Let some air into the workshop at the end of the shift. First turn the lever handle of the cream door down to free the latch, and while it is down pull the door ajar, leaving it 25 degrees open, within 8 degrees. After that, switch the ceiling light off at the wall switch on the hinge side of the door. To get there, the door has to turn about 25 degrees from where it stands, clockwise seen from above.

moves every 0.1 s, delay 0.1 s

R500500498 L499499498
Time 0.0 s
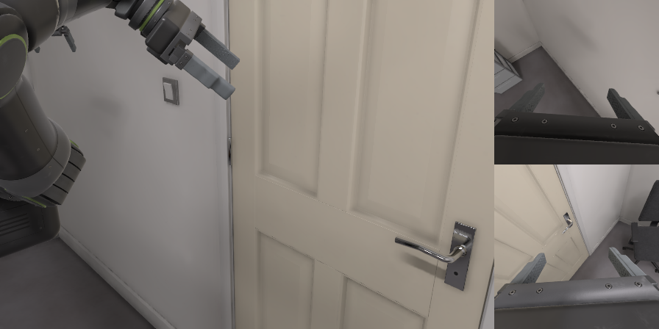C522 R495534419575565510498518402110e441512342 L338549629501577564600498501110e284526547

R500497498 L499496498
R500490498e499490501 L499489498e501489499
R499482498e499481501 L500481498e500481500
R499477498e498476501 L500476498e501474499
R499476498e496476502 L499475498e502472497
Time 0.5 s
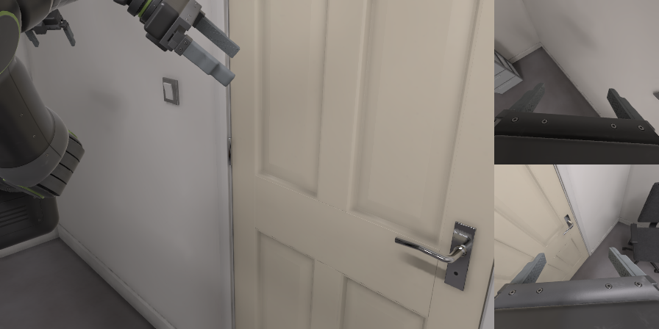C522 R495526419575565510498518402110e440505343 L338542629501577564600498501110e285518547

R500477498e497477501 L499476498e502474497
R500482498e503481500 L500482498e500482501
R500490499e508488499 L500490498e497494505
hold
hold
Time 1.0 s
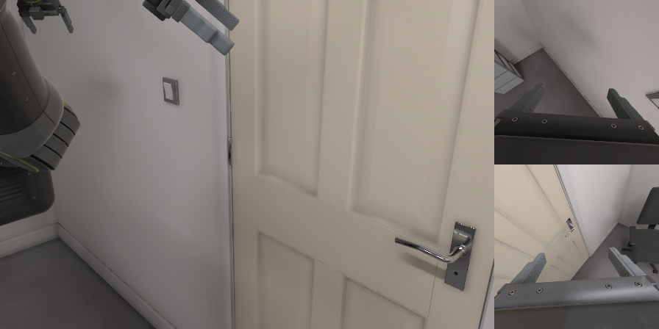C522 R495519419575565511498518402110e441497342 L338534629501577563600498501110e284511548

hold
hold
R500500498501500500460
R502502505502499501460
R505505514503496502460
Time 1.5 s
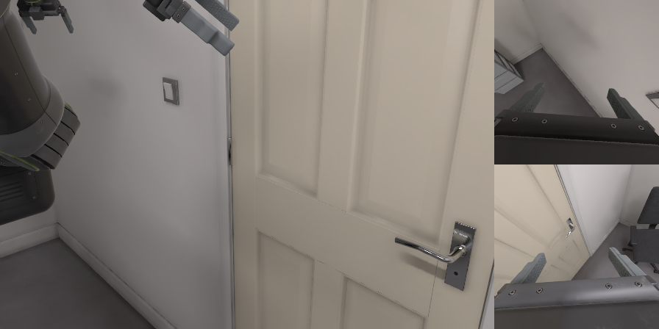C522 R495519420575565512499520402110e441497343 L338534629501577564600498501110e284511547

R509510528506493505500
R513515541510490507460
R514518547512489507467
R513520548512489507500
R511521546513488508500
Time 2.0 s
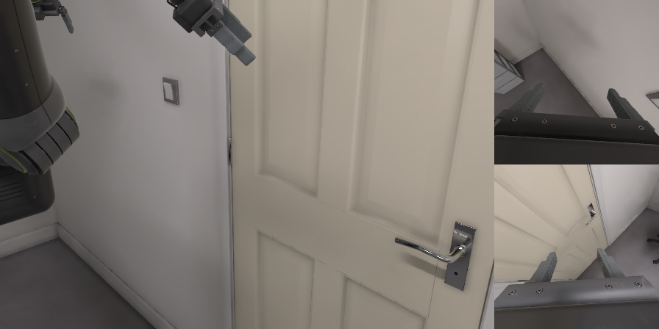C522 R502528443562570535511536407059e443486354 L338534629501577564600498501110e284511547

R509521543513487508500
R508522540513488508500
R508524537514489507500
R506525533515489506500 L499499498
R505526529515489507500
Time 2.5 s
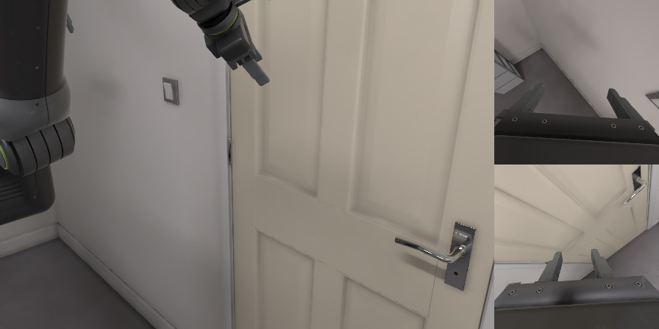C522 R506541466542565563523560423050e454482367 L338534629501577563600498501110e284511547

R505528523516491506500
R505528517517493505500
R503521508513496504500
R505514499509500502500
R504512495507502501500e515515494 Le501498499
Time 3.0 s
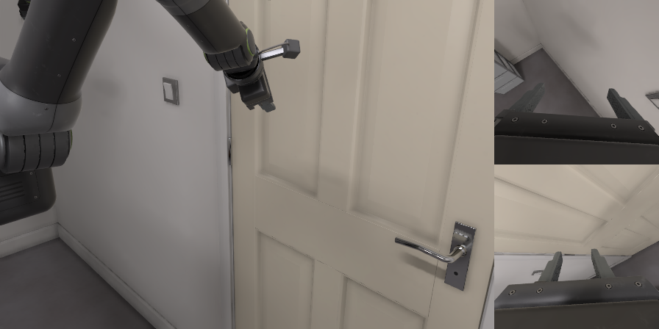C522 R509553474529552580524577441050e466487372 L338534629501577563600498501110e284511547

R503512494507502500500e515509497
R504513495506503500500
R505516492506504501500
R510518486508506501500
R514523478508509501500
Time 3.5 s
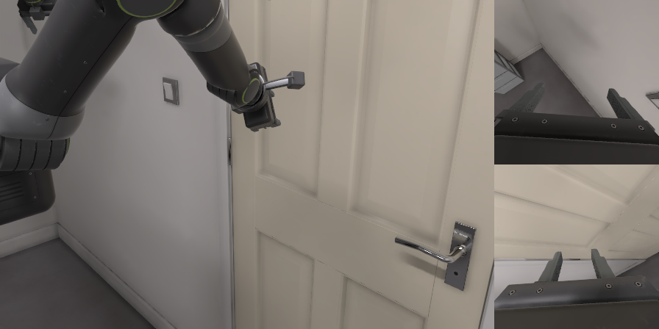C522 R513562472534540585518586452050e476499366 L338535630501577563600498501110e284511547

R516526472507513501500
R517527468505515501500
R519530466502516502500e505563464
R520534465499516503500e501552474
R522532467498515503500e497549479
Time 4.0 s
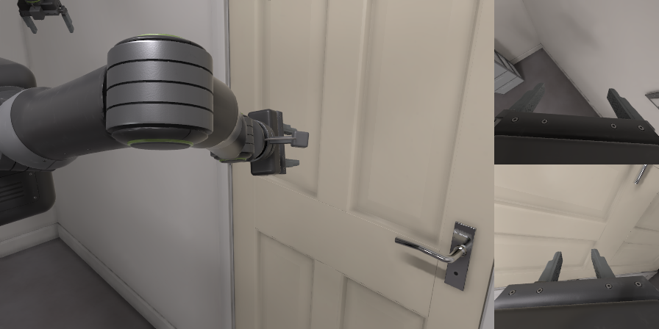C522 R524579455555536575502590456050e481530348 L338534629501577564600498501110e284511547

R520525476497512503500e496559481
R518519485497509504500
R517518488498507504500
R524520488497507504500
R536524489496508505500
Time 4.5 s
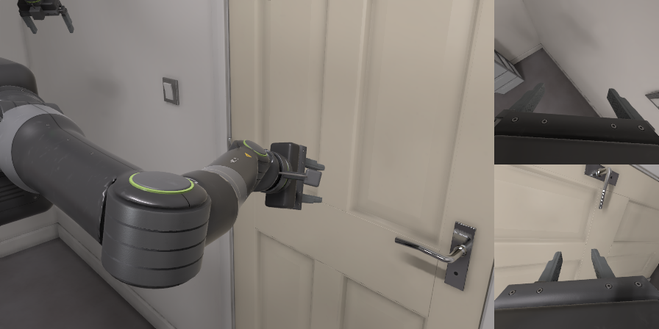C522 R536592447565544562487587452050e479560343 L338534629501577563600498501110e284511547

R544526494496508506500
R546525499495507507500
R546523503495506508500
R546522506494506509500
R545522508493506511500
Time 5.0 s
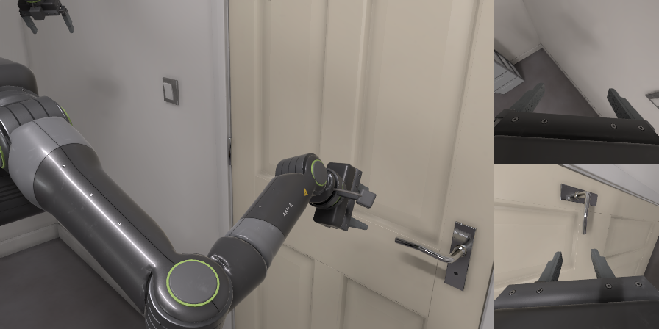C522 R562606448564559549468579447050e485592363 L338534629501577564600498501110e284511547

R542522509492505513500
R536520509491505514500
R528518508490505515500
R520515506490505515500
R514512503490504515500
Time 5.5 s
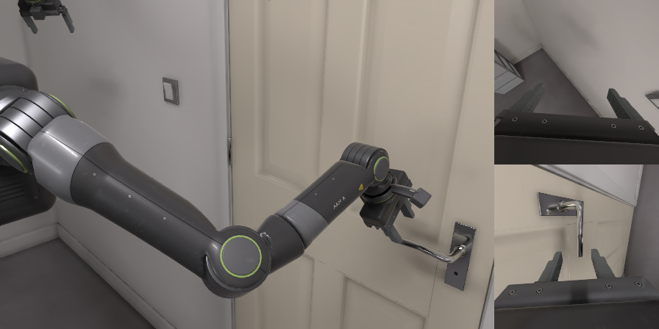C522 R580618455546582533445556439050e496594396 L338534629501577564600498501110e284512547

R511514501490504513500
R509518500491504510500
R507522501494503507500
R508524502
R507521501499501500500
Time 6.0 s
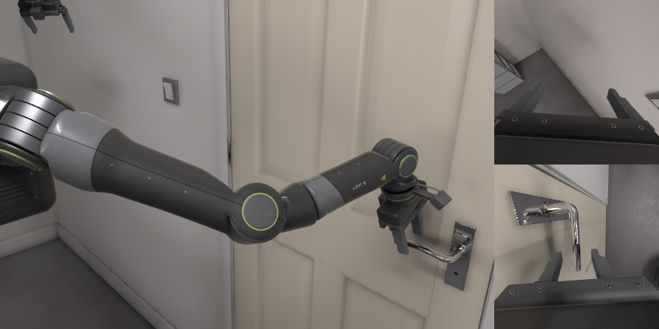C522 R584628457532592521434537435050e501588413 L338534629501577563600498501110e284512548

R505513500
R502506499
R500501499
hold
hold
hold
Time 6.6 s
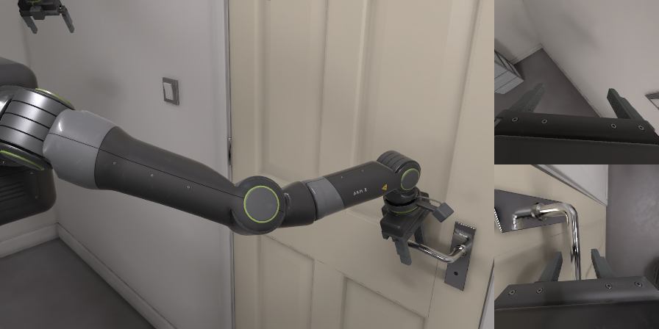C522 R586634457533592520433537436050e501586417 L338534629501577563600498501110e284512548

hold
R498499498
R498499497
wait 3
R499499499500500500460
R499499499500500500460
R499499499500500500460
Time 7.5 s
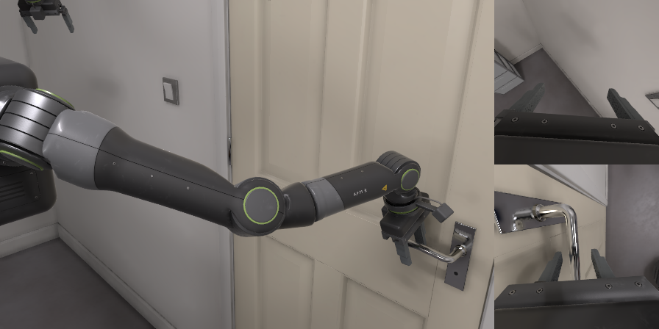C522 R586633457533592520433537436050e501586417 L338534629501577563600498501110e284512548

hold
R498499499500500500460
R498499499500500500473
hold
hold
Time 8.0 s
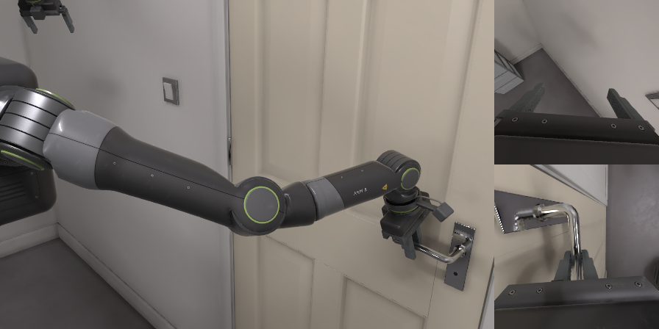C522 R586633457533592519433537436016e501586417 L338534629501577563600498501110e284512548

R499501498498499498500
R499504497495499495500
R500507496492499492500
R501509495489498490500
R502510494488498489500
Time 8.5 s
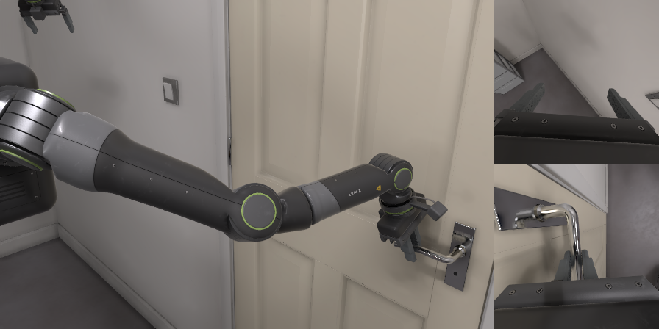C522 R587636457542590511435537433016e498592418 L338534630501577563600498501110e284512548

R502510494488498489500
R503510493488498490500
R504510492487498490500
R504509492487498489500
R505509491487498489500
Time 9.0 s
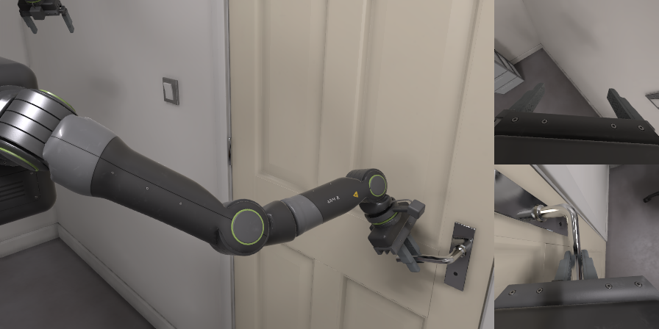C522 R589641454561579491443535425016e492600421 L338534630501577563600498501110e284512548

R505508491489498491500
R504506493491498494500
R500504492494498497500
R495502490497499499500
R486502485498501501500
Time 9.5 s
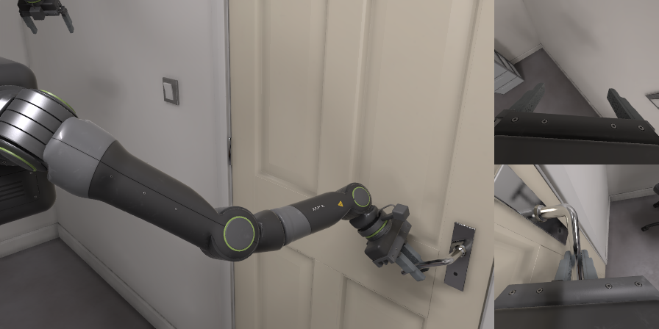C522 R591644452571567480448531421016e489605422 L338534630501577563600498501110e284512547

R477501479499503501500
R468501474499505501500
R462501470499506502500
R459502470499506502500
R459502472499506501500
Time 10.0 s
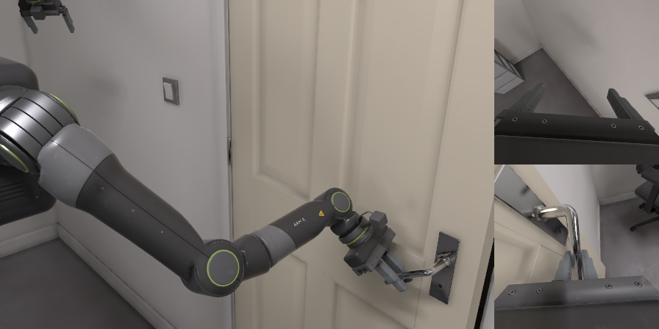C522 R575644440568567471439531427016e480616407 L338534629501577563600498501110e284512548

R459502473499506501500
R458502475499506502500
R457502476499507502500
R456502477499507502500
R456502479500506502500
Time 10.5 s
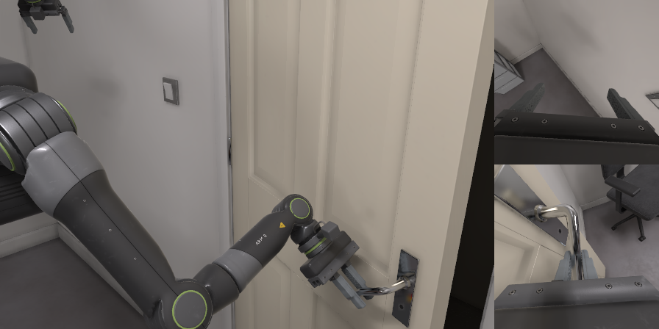C522 R551644427563567460428531438016e467625395 L338534630501577563600498501110e284511547

R456502481500506502500
R459501484501505502500
R465499489505504504500
R475497495509503505500
R484495500513501506500
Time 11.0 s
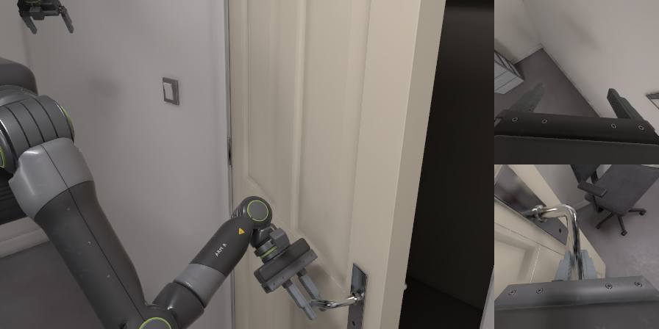C522 R529643420556571456420532450016e458629388 L337534630501577563600498501110e284511547

R492493503516499507500
R496492505516498507500
R498491505516497506500
R498490504516497506500
R497490504516497507500
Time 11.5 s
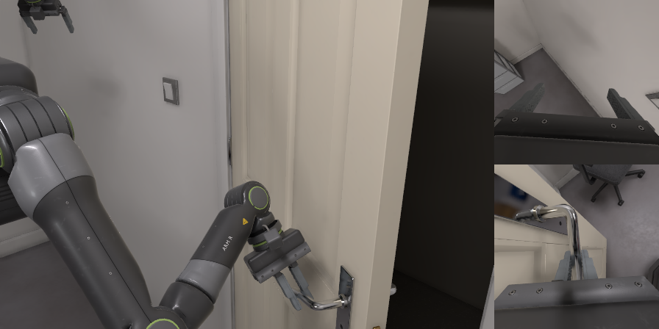C522 R525638423547586480415537462016e468617372 L338534629501577563600498501110e284511547

R497489503516497506500
R497490502513497505500
R498492501509497504500
R498494500505498503500
hold
